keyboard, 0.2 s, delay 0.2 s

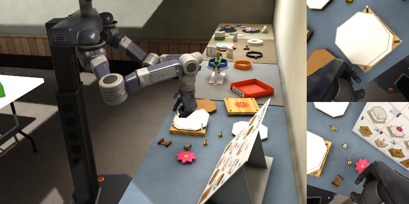R 79 609 1147, -57 74 36, 63 67 -39, 9, tips 15 30 125, 15 64 126, 7 43 74, -10 40 66, -22 39 59. L 98 695 1463, -72 65 25, -62 -76 20, 6, tips 15 -32 124, 16 -62 126, 6 -44 74, -10 -40 66, -22 -39 59. Base. Camera 1658, -2 44 90, 100 5 0

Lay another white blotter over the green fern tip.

L> d14 s1 q13 j1
